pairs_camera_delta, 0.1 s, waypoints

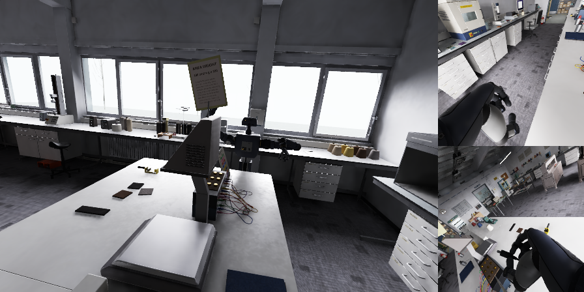R -62 -393 1867, 23 61 -76, -97 9 -22, 1, tips 18 34 106, 19 57 108, 6 44 64, -10 43 56, -22 42 51. L 608 147 1774, -49 87 0, -60 -33 72, 7, tips 18 -31 106, 18 -63 108, 7 -44 74, -10 -40 66, -22 -39 59. Base. Camera 761, 7 -97 -25

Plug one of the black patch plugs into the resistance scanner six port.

R: position x=+0 y=+0 z=+0 rotation rx=+0.1 ry=-0.1 rz=+0.0 grip=-1 thumb thumb_x=+1 thumb_y=+4 thumb_z=-2 index index_x=+1 index_y=-4 index_z=-2 middle middle_x=+0 middle_y=+0 middle_z=+0 ring ring_x=+0 ring_y=+0 ring_z=+0 little little_x=+0 little_y=+0 little_z=+0 | L: position x=+1 y=+0 z=+1 rotation rx=+0.2 ry=-0.4 rz=-0.1 grip=+1 thumb thumb_x=-1 thumb_y=+0 thumb_z=+0 index index_x=+0 index_y=+0 index_z=+0 middle middle_x=+0 middle_y=+1 middle_z=+0 ring ring_x=+0 ring_y=+0 ring_z=+0 little little_x=+0 little_y=+0 little_z=+0 | base forward=+0 left=+0 turn_left=+0.0
